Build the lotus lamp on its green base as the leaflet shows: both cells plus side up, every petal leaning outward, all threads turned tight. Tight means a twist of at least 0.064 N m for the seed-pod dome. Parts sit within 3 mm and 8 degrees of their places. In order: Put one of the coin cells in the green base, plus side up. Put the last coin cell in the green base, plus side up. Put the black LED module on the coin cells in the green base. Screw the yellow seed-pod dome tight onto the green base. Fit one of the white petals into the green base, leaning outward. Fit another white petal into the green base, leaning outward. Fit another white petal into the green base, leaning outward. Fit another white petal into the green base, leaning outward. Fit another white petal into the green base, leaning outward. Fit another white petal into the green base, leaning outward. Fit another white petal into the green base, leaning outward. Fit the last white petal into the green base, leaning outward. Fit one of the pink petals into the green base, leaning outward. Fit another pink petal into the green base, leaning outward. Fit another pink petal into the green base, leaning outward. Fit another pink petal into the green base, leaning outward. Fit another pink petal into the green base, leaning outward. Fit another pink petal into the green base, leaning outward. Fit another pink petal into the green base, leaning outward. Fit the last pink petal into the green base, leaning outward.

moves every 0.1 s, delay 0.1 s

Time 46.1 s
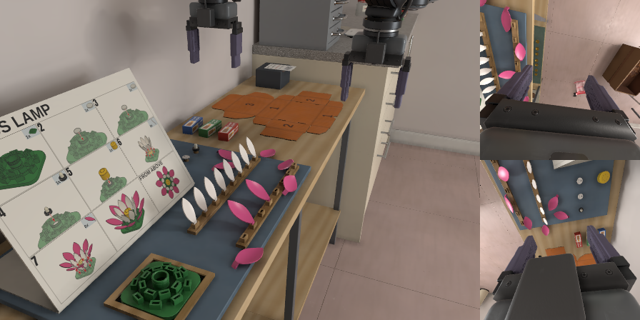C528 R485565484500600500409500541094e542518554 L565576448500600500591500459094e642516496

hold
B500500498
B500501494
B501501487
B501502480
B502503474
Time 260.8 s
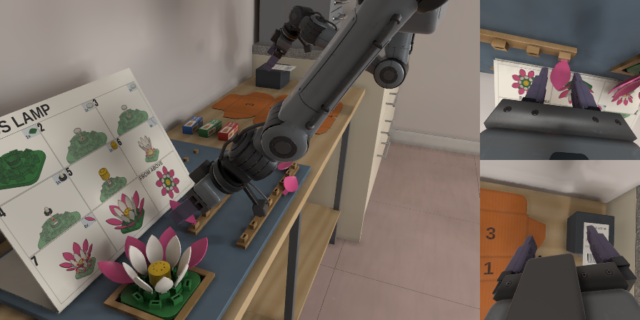C528 R526603641452579539520467592094e621595576 L470622417436571528460500408043e552508379

L499500501498500495500
L499501501495501490503
L498501501494501487500
L498501501494500486500
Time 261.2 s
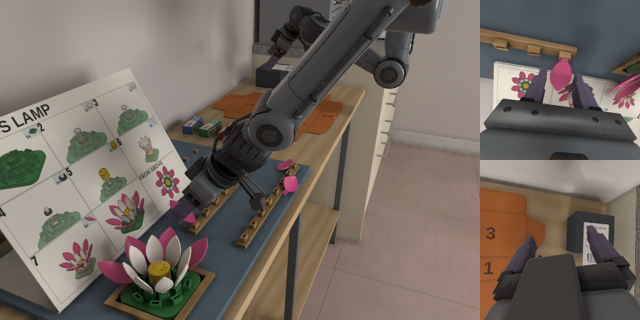C528 R526603641452579539520467592094e621594576 L470622417444579525459500409046e550507379

L498501501493500485500
L498500501493500485500
L498500500493500485500
L499500500494500485500
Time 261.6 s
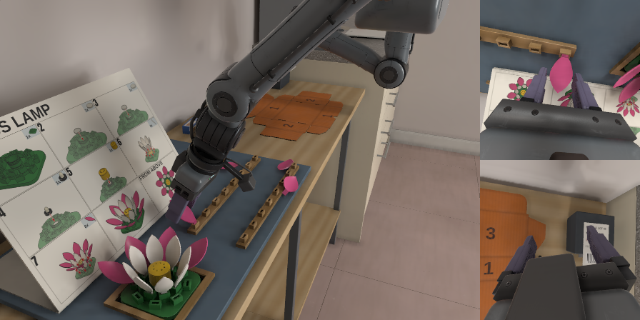C528 R526603641452579539520467592094e621595576 L469622418462591517459500409046e543505380

L499500501494500485500
L499500501493500486500
L499499500494500487500
L500499500495500490500
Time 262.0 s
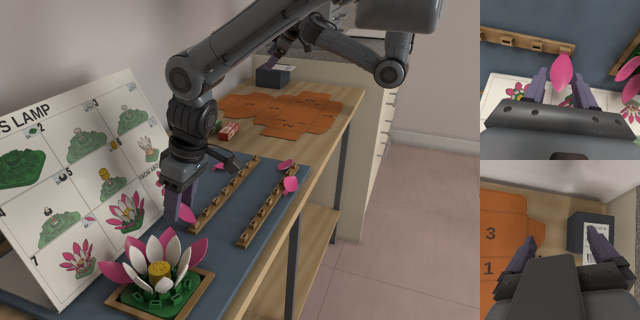C528 R526603641452579539520467592094e621594576 L468622418483598508459500409046e533507383

L500499500497500494500
L500500500
hold
hold
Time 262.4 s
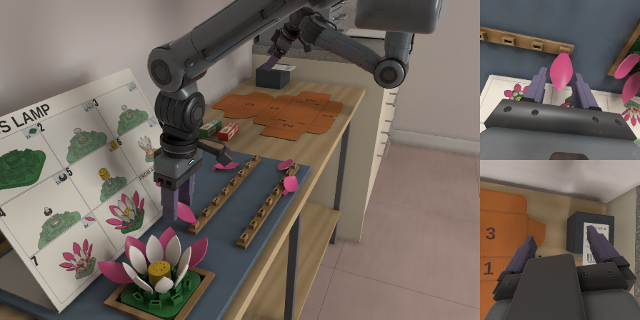C528 R526603641452579539520467592094e621594576 L468621418490599504459500409046e527509385

L500503500
L501505500500499500483
hold
L500501499
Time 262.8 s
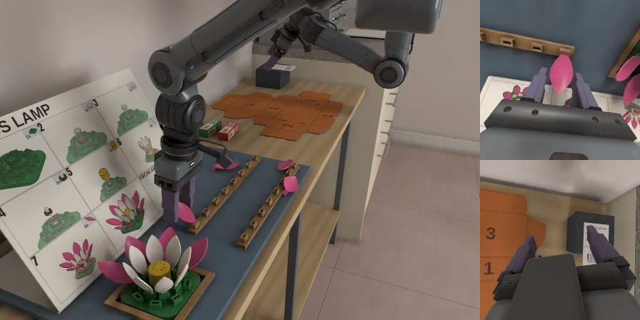C528 R526603641452579539520467592094e621595576 L468623418490599504460500408046e527509386

hold
hold
hold
hold
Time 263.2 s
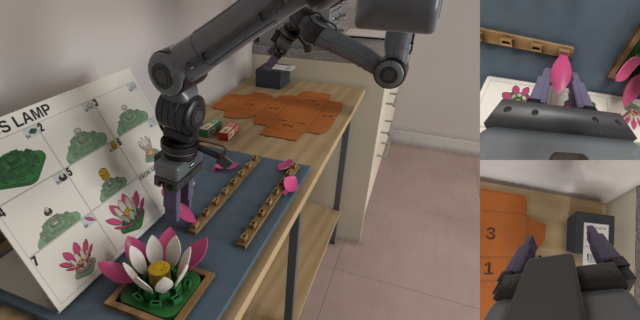C528 R526603641452579539520467592094e621594576 L468623418490599504460500408033e527509386

L500496500
L500491500
L500488500
L500488499
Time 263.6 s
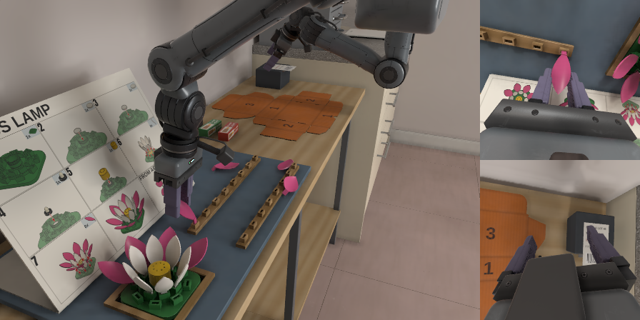C528 R526603641452579539520467592094e621594576 L468620418490599504460500408031e528508385

L499487496500499500500
L497486491500497500500
L493485480500493501500
L490484468500489501500e514499494
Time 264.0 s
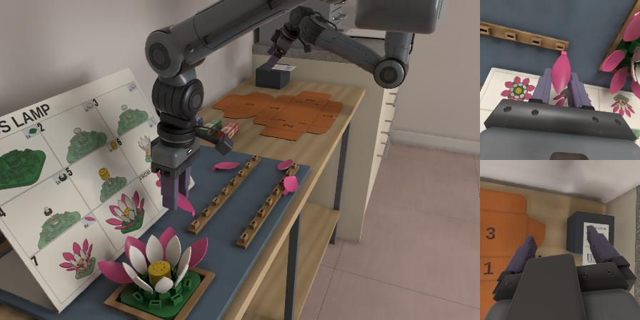C528 R526603641452579539520467592094e621595576 L467614415490599504463500407031e531507384

L487481459500486501500
L484481454500483501500
L482483451500479502500
L481485450500476502500
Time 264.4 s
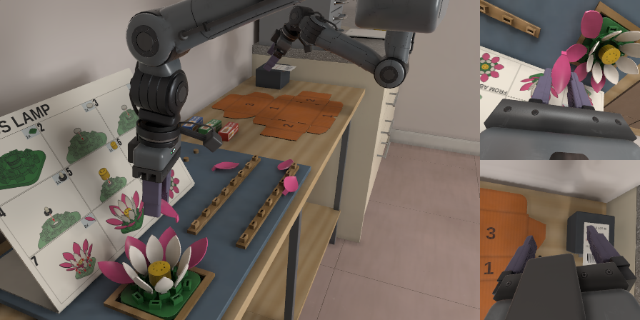C528 R526603641452579539520467592094e621594575 L461606396487599501486500401031e535506382

L482486450500471502500
L482487450500467503500
L482490451499465504500
L483496452498466503500
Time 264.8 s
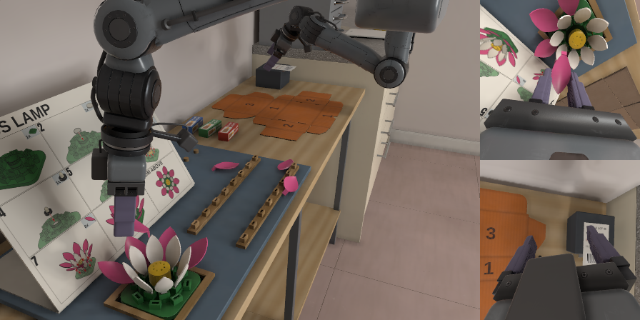C528 R526603641452579539520467592094e621594576 L453600374484599495531501405031e534506383

L486505458498472502500
L489513466498479502500
L496523481499487501500
L503531494499493500500
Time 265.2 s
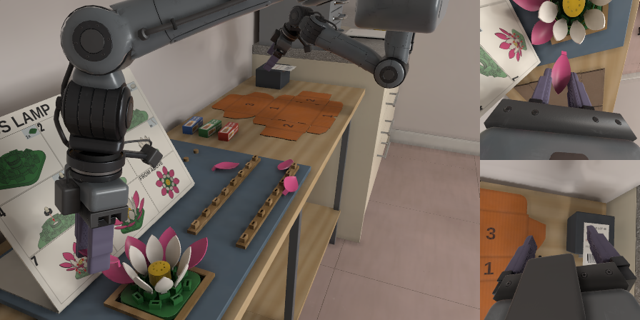C528 R526603641452579539520467592094e621594576 L448604357484598487565500424031e526509386

L507532503
L509529507
L507520507
L505511505
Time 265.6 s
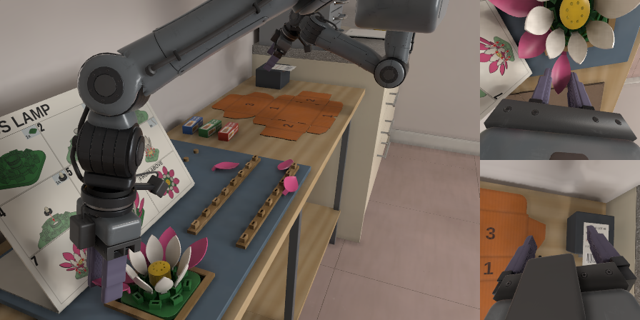C528 R526603641452579539520467592094e621594576 L451617359485598486568500427031e522510388

L503504502
L501501500
hold
hold
L501501501
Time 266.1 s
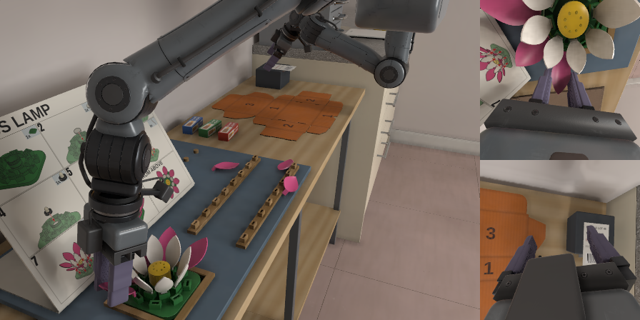C528 R526603641452579539520467592094e621594576 L452618359485598486568500427031e523510387

L502502502
L501502501
L500502500
L500503500
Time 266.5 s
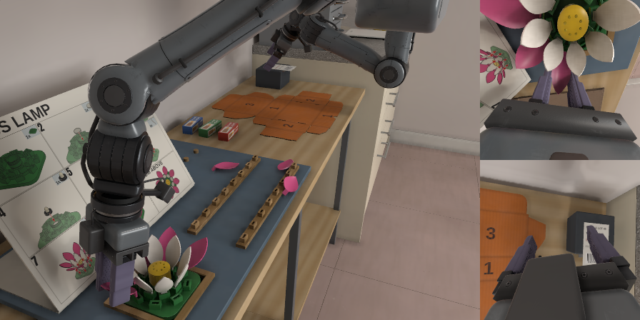C528 R526603641452579539520467592094e621594576 L452619360485598486568500427031e523510387

L501503501
L501503501
L500503500
L500502500
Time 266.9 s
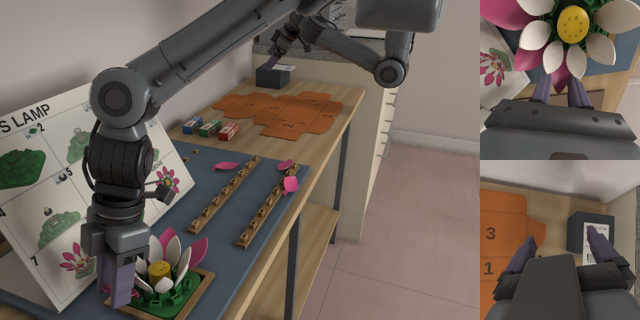C528 R526603641452579539520467592094e621594576 L452620360485598486568500426031e522511388

hold
hold
L500502500
L500503500500500500512
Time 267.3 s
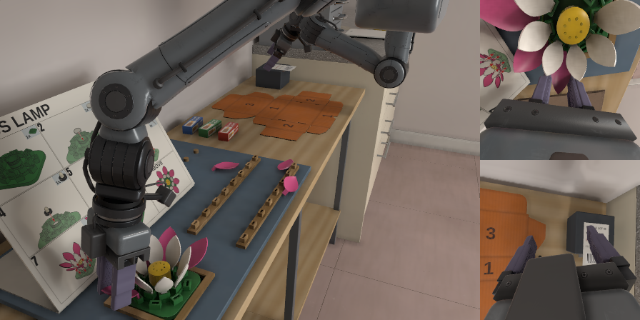C528 R526603641452579539520467592094e621594576 L452621360485598486568500427031e522511388

L500502500
hold
hold
hold
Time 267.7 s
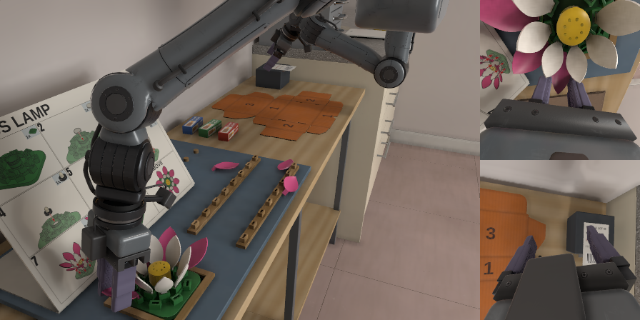C528 R526603641452579539520467592094e621594576 L452622360485598486568500427036e522511388

hold
L499499500
L498492498
L497484498500501500503
L498480501500504500500e510499496
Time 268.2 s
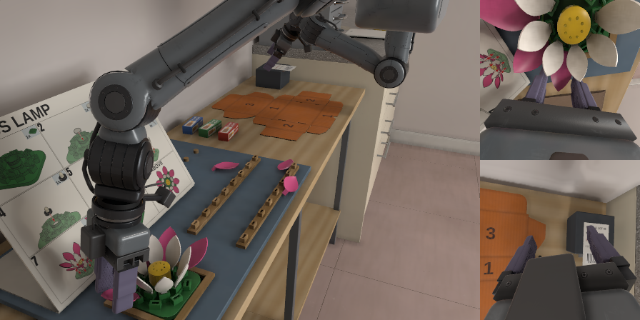C528 R526603641452579539520467592094e621594576 L452620360485598486568500426043e522511388

L500480507500509500500
L503481520501520499500
L508483532501530498500
L511487542501537498500
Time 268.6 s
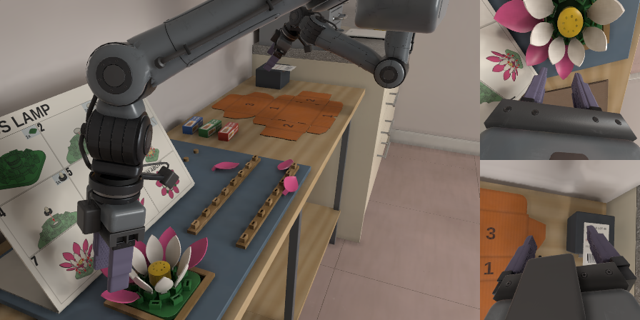C528 R526603641452579539520467592094e621594576 L452612364483598489555500416046e528509385

L513492549501541498500
L514498552501541497500
L516504553500541497500e504500499
L517508552500540497500
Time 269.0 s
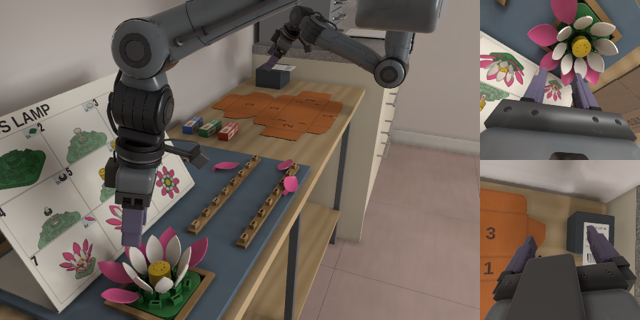C528 R526603641452579539520467592094e621594576 L457608384484599500498500400046e535505383

L517510551500539498500
L518511550499539498500
L519512550499540498500
L519511549499540498500
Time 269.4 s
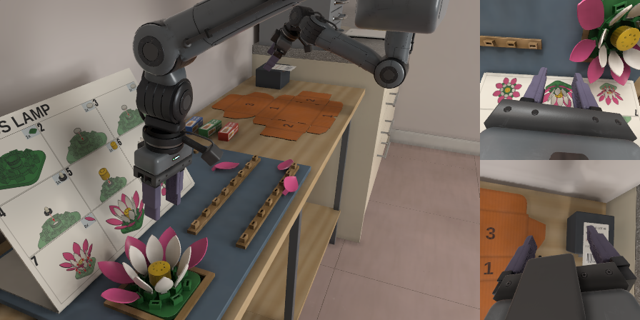C528 R526603641452579539520467592094e621594576 L465612407489599507442500419046e534505383

L520510549498540498500
L520510549498541498500
L521509549498542499500
L521507548497542500500
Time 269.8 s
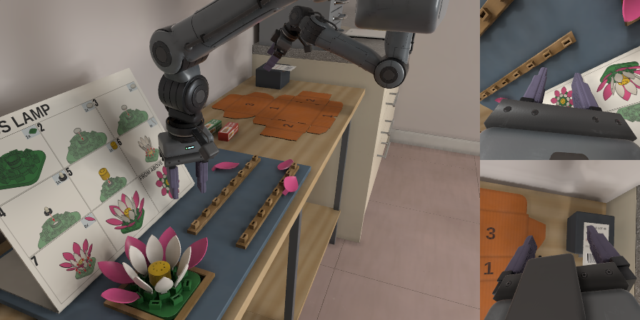C528 R526603641452579539520467592094e621594576 L473616426496600508408500461046e526507386

L520506548497543500500
L519506548498543500500
L517506549498543500500
L516508549498541501500e465519528
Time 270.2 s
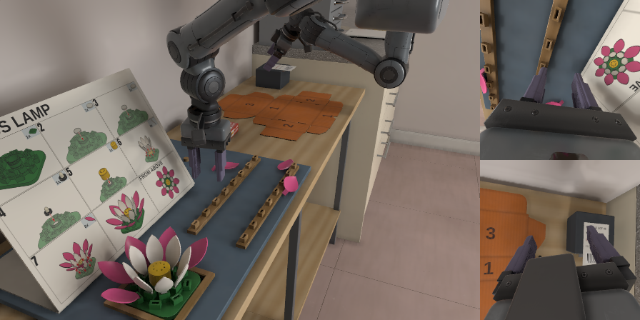C528 R526603641452579539520467592094e621594576 L483619450502600505406500533046e514513392

L514510549498539502500e463516533
L511510545499535502500e467516535
L509510538499529501500
L506508527499521501500
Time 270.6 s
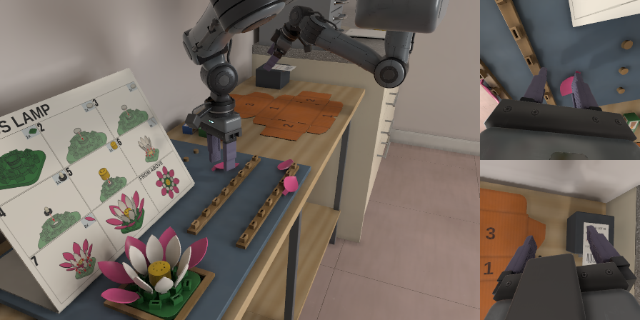C528 R526603641452579539520466592094e621594576 L489623471501600501440500580046e499521406

L503505518500513501500
L501502508500506500500
L500501502
hold
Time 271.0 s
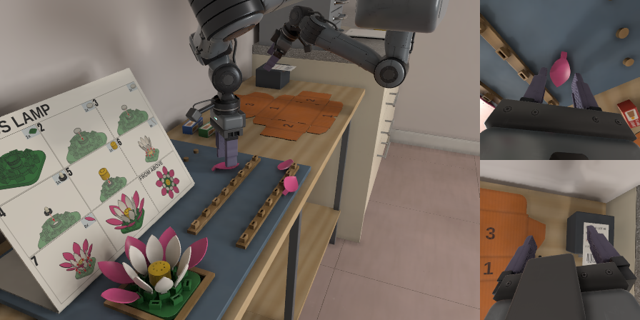C528 R526603641452579539520467592094e621594576 L491626480500600500460500592046e494525414

hold
L500505500
L501511500
L501512500
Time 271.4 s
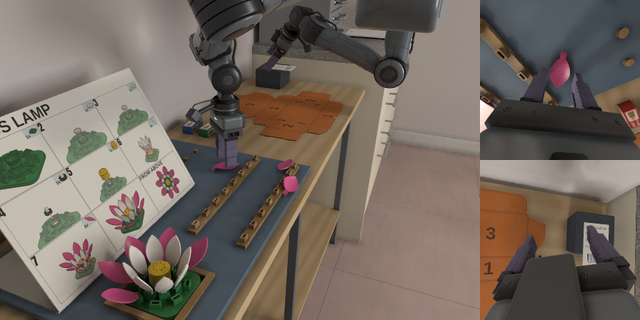C528 R526603641452579539520467592094e621594575 L490626480500600500460500592046e493525414

L500510500500499500482
hold
hold
hold
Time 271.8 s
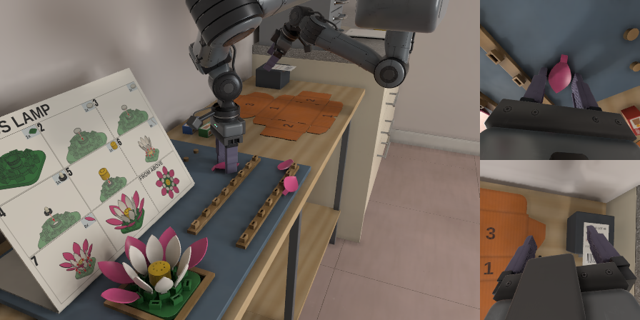C528 R526603641452579539520467592094e621594575 L490631480500600500459500591046e493527415

L501501500
hold
L501500499
L501498499
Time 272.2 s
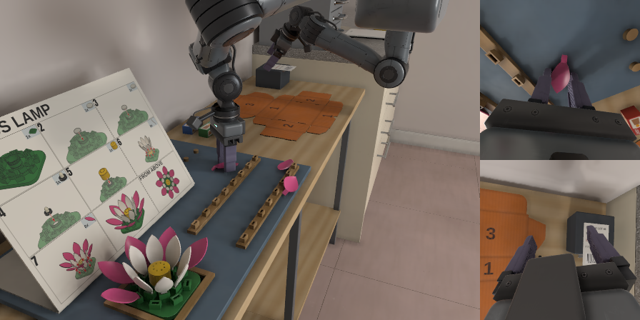C528 R526603641452579539520467592094e621594575 L490631480500600500459500591031e493527415

L501495499
L499492500
L499491500
L500491499501496499500
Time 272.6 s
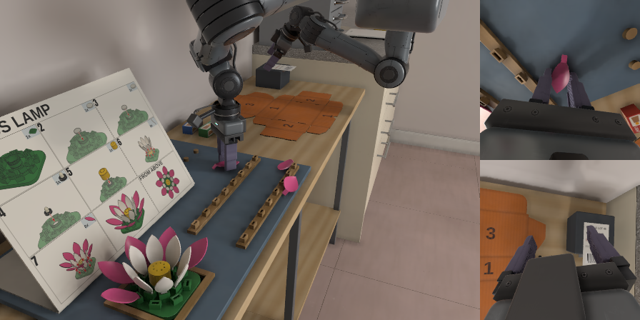C528 R526603641452579539520467592094e621594575 L491629479500600500459500591030e493526414

L500492496502490497500
L500494491503482494500
L500496488505474492500
L499496486508466492500
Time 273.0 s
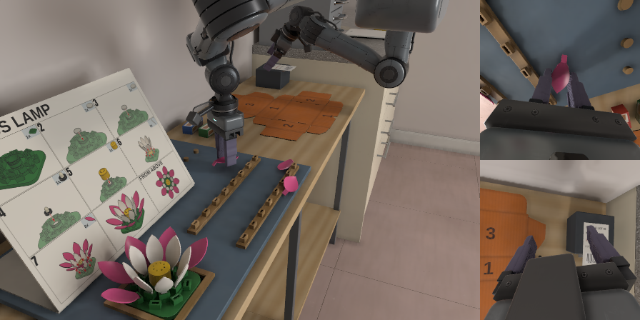C528 R526603641452579539520467592094e621594575 L491625477505600503446500584030e496524410

L498495483510460492500
L497494481512459492500
L495494481513459494500
L493493481514459497500
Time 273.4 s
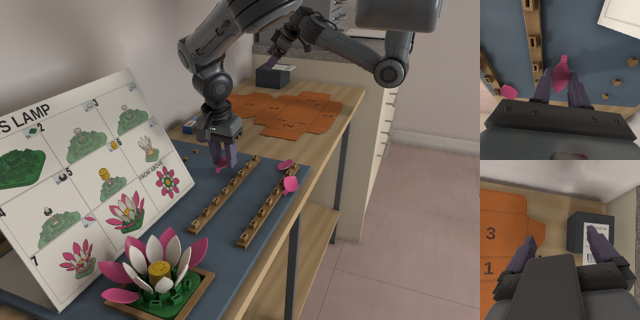C528 R526603641452579539520467592094e621594575 L490623470510597522409500541030e508517397

L493493482515458499500
L493493482514458501500e540479478
L492492482514459504500e538481483
L492492483513459506500e532485488
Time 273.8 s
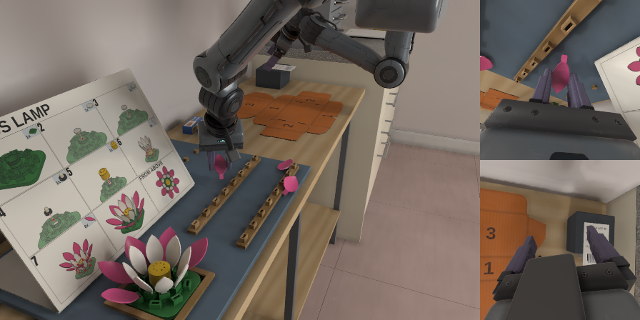C528 R526603641452579539520467592094e621594576 L487620462491590543402500479030e525507386

L492494481512459507500e524490492
L492496481511461509500
L493496482508464510500
L495498486505472508500
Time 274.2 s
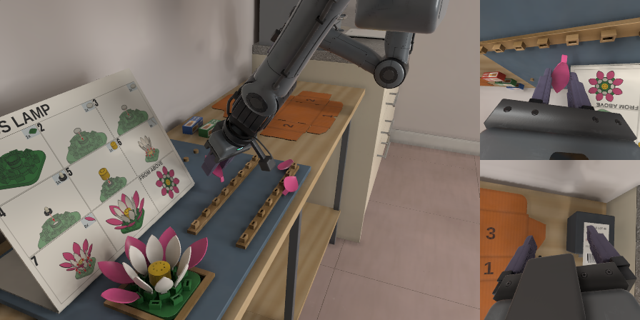C528 R526603641452579539520467592094e621594576 L483617454455579542432500426030e536503383

L497500490503481506500e485509505
L501503493502489504500e485507504
L504506495e489505503
L503504498e492503504
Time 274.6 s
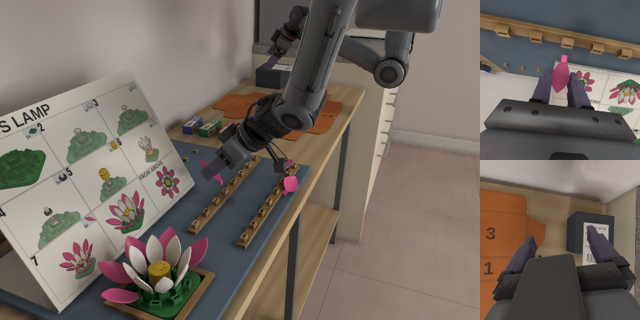C528 R526603641452579539520467592094e621594576 L482617449437572529459500409030e531506384

L501501500e496501502
hold
hold
hold
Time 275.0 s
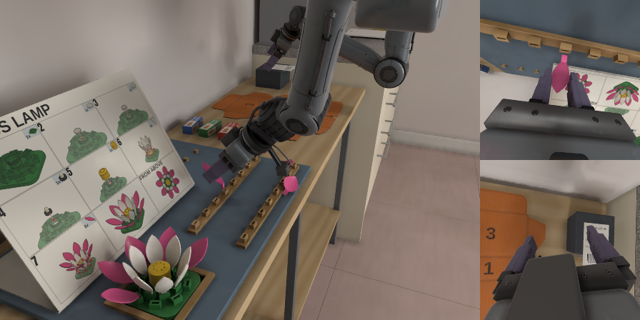C528 R526603641452579539520467592094e621594575 L483618448436571529459500409030e530506384

hold
L501501500
L502502499499500500500
L501503499
L500503500e494501503
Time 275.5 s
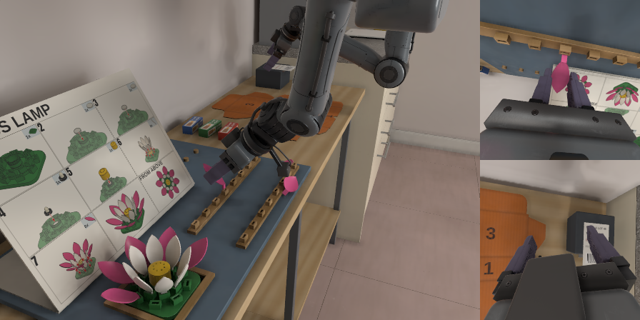C528 R526603641452579539520467592094e621594575 L483619448436572528459500409030e529507385

L500502500
L501503500
L500504500
L500504500
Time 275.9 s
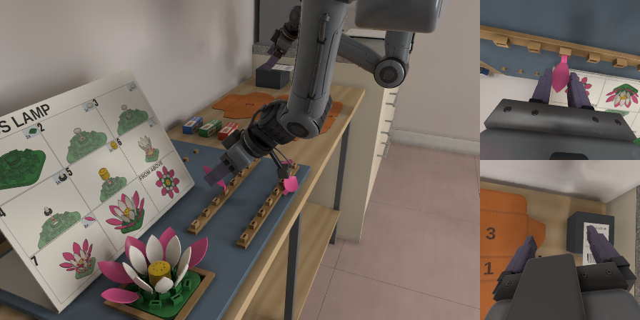C528 R526603641452579539520467592094e621594576 L484620448436572528459499409030e527508385

hold
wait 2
L500501500
L500502500500500500513
L500502500
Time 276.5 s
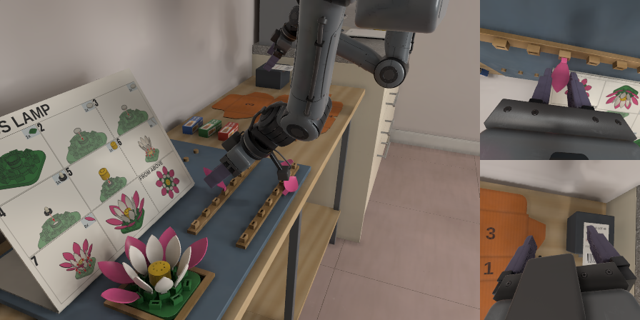C528 R526603641452579539520467592094e621594576 L484621448436572528459499409030e526508386

hold
hold
hold
hold
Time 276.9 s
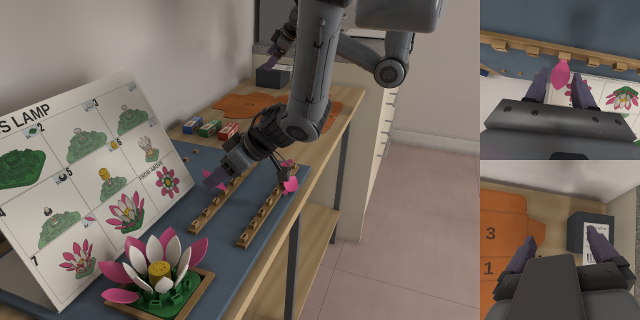C528 R526603641452579539520467592094e621594576 L484622448436572528459499409043e526509386

L500500500500500499500
L500501501498500495500
L499501501496500490500
L498500501495500487503
